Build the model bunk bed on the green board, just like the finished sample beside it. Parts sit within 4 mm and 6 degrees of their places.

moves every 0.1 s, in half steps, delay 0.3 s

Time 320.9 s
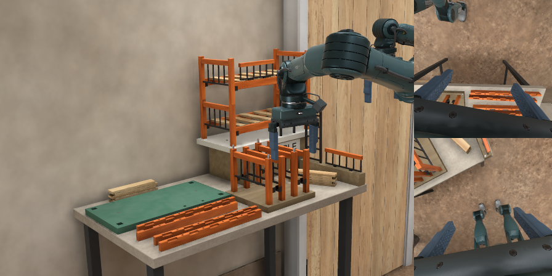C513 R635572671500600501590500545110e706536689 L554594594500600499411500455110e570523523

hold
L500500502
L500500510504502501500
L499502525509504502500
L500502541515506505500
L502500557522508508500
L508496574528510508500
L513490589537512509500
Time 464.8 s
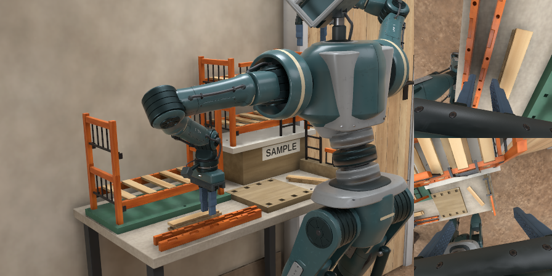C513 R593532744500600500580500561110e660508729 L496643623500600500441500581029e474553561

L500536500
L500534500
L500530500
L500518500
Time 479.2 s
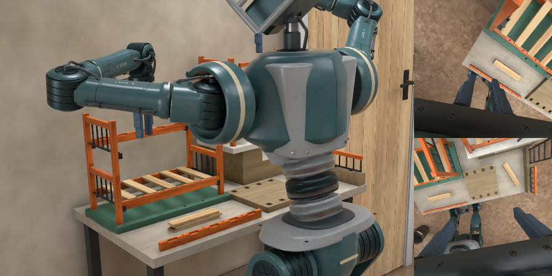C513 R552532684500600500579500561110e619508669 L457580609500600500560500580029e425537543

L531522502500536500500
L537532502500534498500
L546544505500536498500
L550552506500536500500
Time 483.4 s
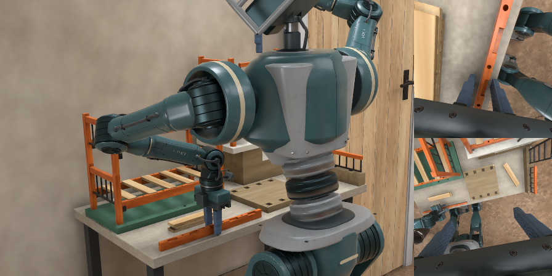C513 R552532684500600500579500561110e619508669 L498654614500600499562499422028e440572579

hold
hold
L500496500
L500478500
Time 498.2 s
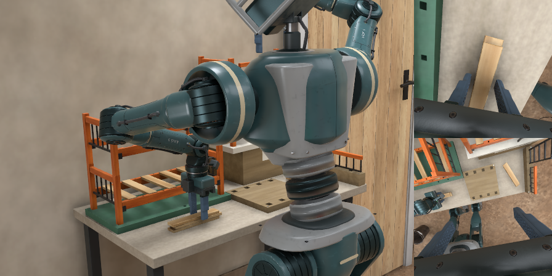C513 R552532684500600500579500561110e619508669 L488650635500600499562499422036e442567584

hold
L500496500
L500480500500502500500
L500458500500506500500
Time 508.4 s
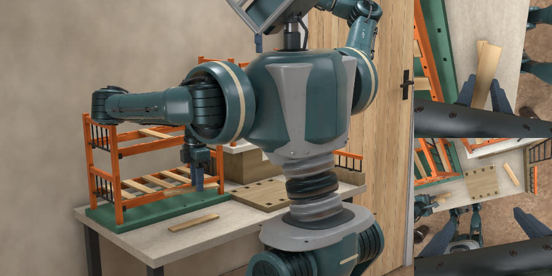C513 R552532684500600500579500561110e619508669 L486620634500600500531501405029e437550580

L472412496498534500500e491450477
L470418502498536500500
L464428514500534500500
L456440526500534500500
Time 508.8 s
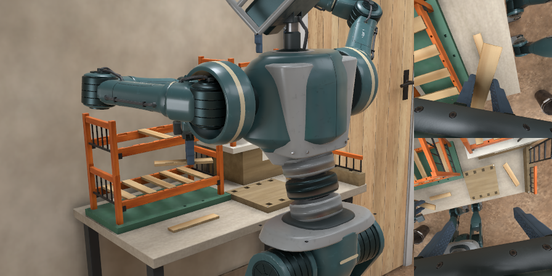C513 R552532684500600500579500561110e619508669 L482602632500600500507500400029e434539575

L450456533500534500500
L446470542500536500500
L441482549500536500500
L441492551500536500500
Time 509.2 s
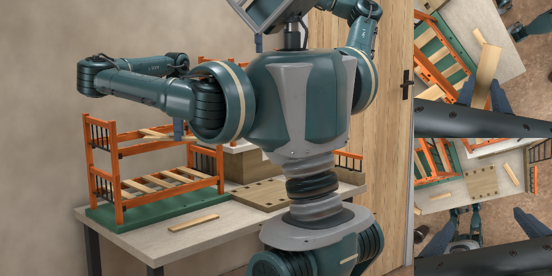C513 R552532684500600500579500561110e619508669 L474587636500600500480500402029e434534573

L443500547500536502500
L445506540500536502500
L450510535500534502500
L451516531500534500500
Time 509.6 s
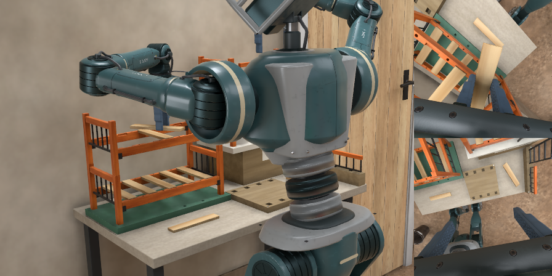C513 R552532684500600500579500561110e619508669 L461583646501600500455500411029e435535577

L453520528500536500500
L458522525502532502500
L467524519502524502500
L480520512500516500500
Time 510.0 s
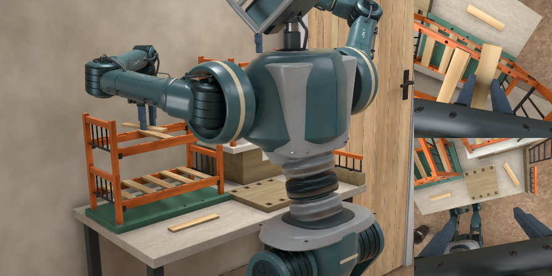C513 R552532684500600500579500561110e619508669 L449586653501600500433500426029e438538581

hold
L498502500
hold
hold
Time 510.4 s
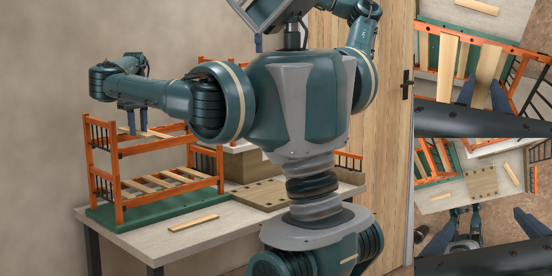C513 R552532684500600500579500561110e619508669 L443590657500600500421500438029e439540583

L500504500
L500510500
L500514500
L500514500
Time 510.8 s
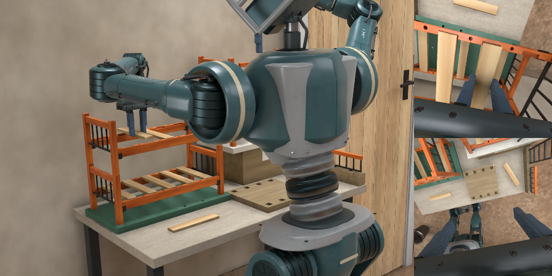C513 R552532684500600500579500561110e619508669 L443590657500600500421500438029e438540583

L500512500
L500510500
L500506500
hold
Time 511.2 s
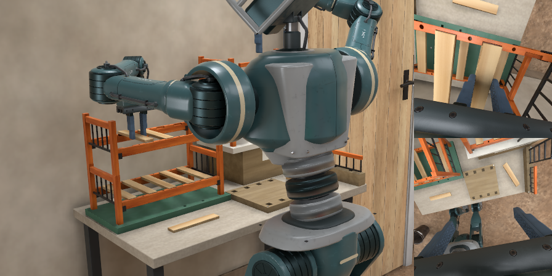C513 R552532684500600500579500561110e619508669 L443594657500600500422500438029e438542583

hold
L500502500500500498511
hold
hold
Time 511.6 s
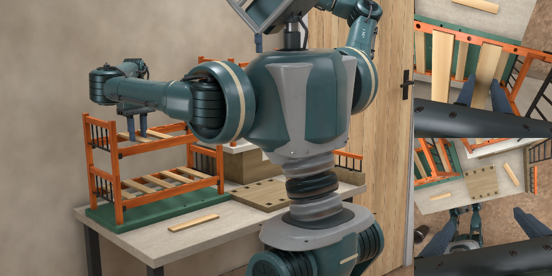C513 R552532684500600500579500561110e619508669 L443594657500600500422500438029e438542583

hold
L500486500
L500462500
L503454497500492502500
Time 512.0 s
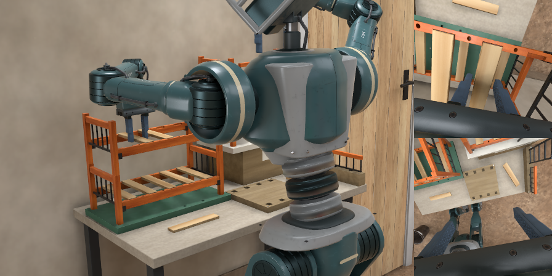C513 R552532684500600500579500561110e619508669 L443595657501600500422501438040e438542583

L507464496500478502500
L511478494498468500504
L517486492498464500500
L528490486500464500500
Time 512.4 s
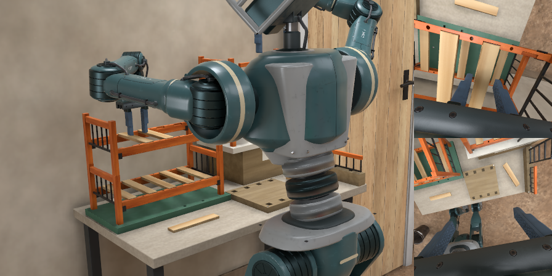C513 R552532684500600500579500561110e619508669 L444587657500600500427500432040e438538582

L538490476500464500500
L552496466500466500500e487490476
L567510459500466500500e487494476
L574526454500464500500e488502480
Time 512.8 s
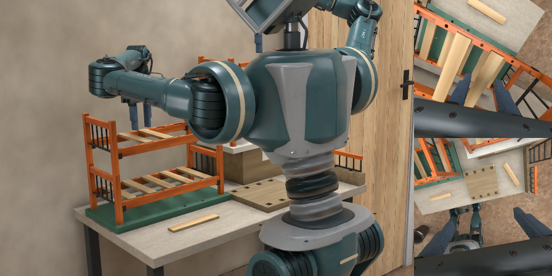C513 R552532684500600500579500561110e619508669 L450584653500600500448500415044e437537580

L570538456500464500500e491508488
L565548460500464500500
L560558463500464500500
L551562471500464498500
